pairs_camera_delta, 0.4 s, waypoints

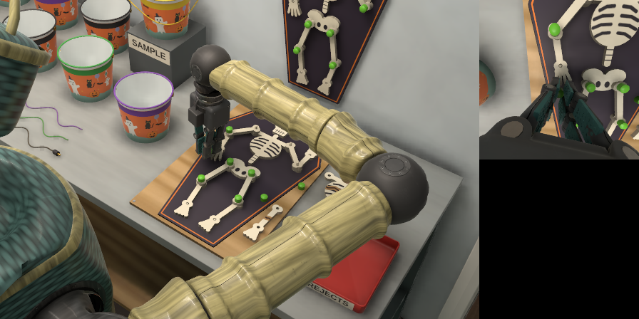R -72 -30 1455, -5 71 70, 65 56 -52, 10. Camera 1057, 5 -71 -70

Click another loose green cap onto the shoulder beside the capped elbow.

position x=+75 y=-48 z=+44 rotation rx=+0.2 ry=+0.1 rz=-0.2 grip=-10
